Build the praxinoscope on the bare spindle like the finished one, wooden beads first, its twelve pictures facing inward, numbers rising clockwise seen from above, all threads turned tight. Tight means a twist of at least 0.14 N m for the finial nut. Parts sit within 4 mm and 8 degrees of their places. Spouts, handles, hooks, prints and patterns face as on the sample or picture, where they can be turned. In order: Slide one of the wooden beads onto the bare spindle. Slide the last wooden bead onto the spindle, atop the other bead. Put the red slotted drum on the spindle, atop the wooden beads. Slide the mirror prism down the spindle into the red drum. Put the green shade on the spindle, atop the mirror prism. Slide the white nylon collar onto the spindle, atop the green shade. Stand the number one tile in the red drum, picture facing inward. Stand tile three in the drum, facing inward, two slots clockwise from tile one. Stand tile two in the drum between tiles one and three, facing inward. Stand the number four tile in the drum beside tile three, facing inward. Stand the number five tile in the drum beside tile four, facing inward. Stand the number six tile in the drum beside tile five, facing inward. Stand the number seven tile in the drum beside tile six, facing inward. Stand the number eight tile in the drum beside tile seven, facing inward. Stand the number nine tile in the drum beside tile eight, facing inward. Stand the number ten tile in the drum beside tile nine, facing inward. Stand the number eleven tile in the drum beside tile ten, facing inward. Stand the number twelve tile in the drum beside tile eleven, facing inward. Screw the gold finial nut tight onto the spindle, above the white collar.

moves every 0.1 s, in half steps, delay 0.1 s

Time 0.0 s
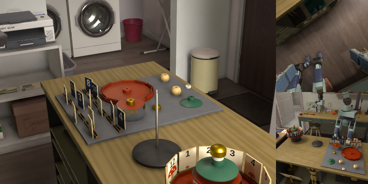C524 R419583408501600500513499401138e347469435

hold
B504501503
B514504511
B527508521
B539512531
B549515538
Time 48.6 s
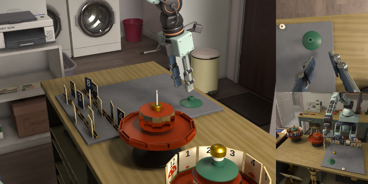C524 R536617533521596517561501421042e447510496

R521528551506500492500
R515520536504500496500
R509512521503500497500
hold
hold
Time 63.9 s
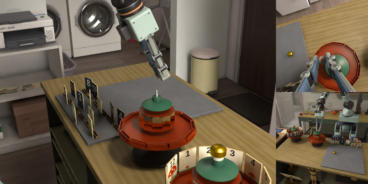C524 R512586480539591517539500408021e411476470

R488500462
R495500480
hold
hold
hold
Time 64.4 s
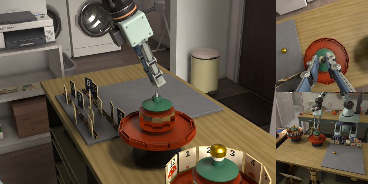C524 R509586470539591516539500408021e409475466

R500504500
R500510500
R500516500
R500516500
R500516500
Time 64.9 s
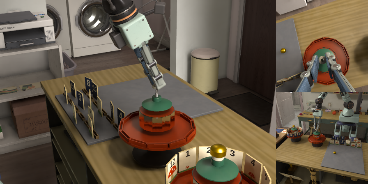C524 R510588470539591516539500408021e409476465

R500516500
R500516500
R500514500
R500512500
R500510500
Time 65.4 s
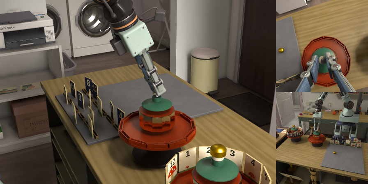C524 R510592470539591516539500408021e411477464

R500506500
hold
hold
R500500500500500500514
hold
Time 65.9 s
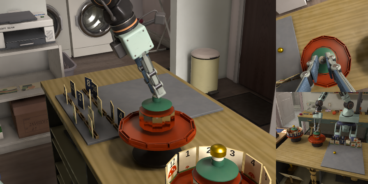C524 R510594470539591516539500408021e412478464

hold
hold
R499498499
R487490495
R473482492
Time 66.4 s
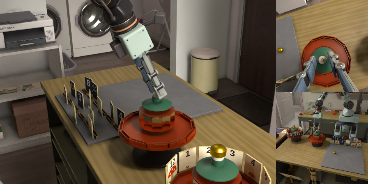C524 R509593470539591516539500408035e412478464

R456476498499508501500
R445480509498516504500
R447496528498524507500
R459514541498532510500
R469524549497536511500
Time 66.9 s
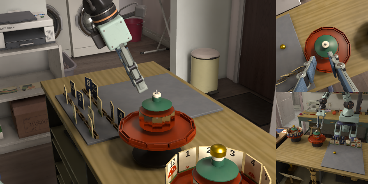C524 R497590473538592510525500403035e403471471

R470526550497536511481
R471524547498536510500
R472526549500536511500
R472528552500536511500
R472528552500536511500
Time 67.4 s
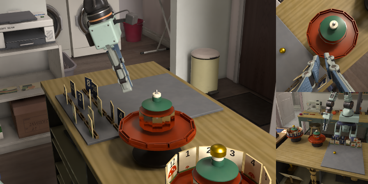C524 R489597487530595498492500400016e404470487

R472526549501536510500
R473526550504538510500
R472528552504538510500
R472528552504536510500
R472526552504536510500
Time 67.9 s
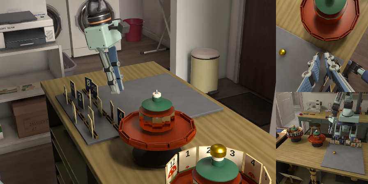C524 R482604501519598491459500409016e408472499

R472526552505536509500
R472526552505536509500
R472526552507536507500
R472526552507536507500
R472526552507536507500
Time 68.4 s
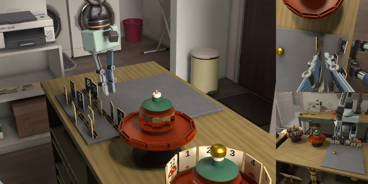C524 R474612515508599492431500428016e411476508

R473526550508534506500
R473526550508534506500
R475524546507532504500
R479520539507526504500
R485514528506520503500
